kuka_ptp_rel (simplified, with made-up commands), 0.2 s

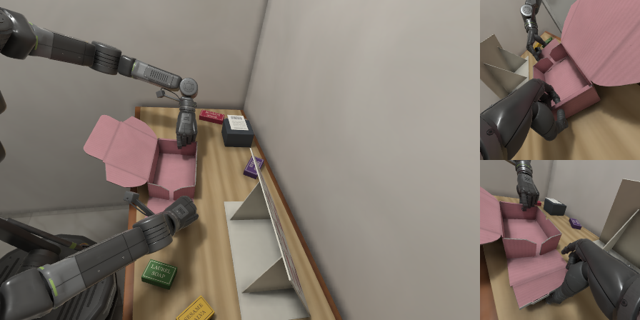R joints 61 25 -83 71 105 -29 -22, 517 26 47, -14 41 -90, 65 73 23, 65, tips 11 -8 123, 15 100 125, 6 43 74, -10 40 66, -22 39 60. L joints 51 51 -55 63 108 -76 -86, 484 334 56, -1 -6 -100, -10 99 -6, 1, tips 18 -34 105, 19 -55 108, 7 -45 63, -10 -42 56, -22 -41 51. Torso joints 313. Base. Camera 576 -461 716, 14 75 -65, 98 -2 19

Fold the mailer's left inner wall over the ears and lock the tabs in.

R: PTP_REL {A1 4.72, A2 0.57, A3 -7.39, A4 1.86, A5 -6.22, A6 5.51, A7 23.57}
R: GRIP(64.9)
R: SET_thumb({thumb_x 2.7, thumb_y -1.8, thumb_z -0.7})
R: SET_index({index_x 0.2, index_y 1.8, index_z -0.9})
L: PTP_REL {A1 0.08, A2 0.06, A3 0.01, A4 0.11, A5 0.00, A6 -0.05, A7 0.11}
L: GRIP(0.0)
SET_torso({t1 -0.9})
